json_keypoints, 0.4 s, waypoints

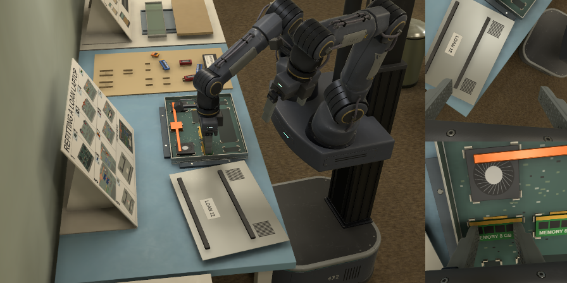R 470 121 809, 1 0 -100, -15 -99 0, 43. L 357 412 1113, 11 -26 -96, -92 -39 0, 110. Base. Camera 866 1501 1907, -23 -76 -60, -96 28 1
{"right": {"points": [469.3, 120.9, 929.1, 475.0, 152.6, 809.2, 465.2, 90.0, 808.9]}, "left": {"points": [343.3, 443.4, 1228.4, 297.1, 386.8, 1113.1, 417.0, 437.0, 1113.7]}, "base": [0.0, 0.0, 0.000]}

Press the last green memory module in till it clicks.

{"right": {"points": [468.8, 120.5, 908.2, 473.7, 152.0, 788.2, 464.0, 89.4, 788.1]}, "left": {"points": [343.8, 443.4, 1229.0, 297.3, 386.8, 1113.9, 417.3, 437.0, 1114.2]}, "base": [0.1, 0.2, 0.000]}
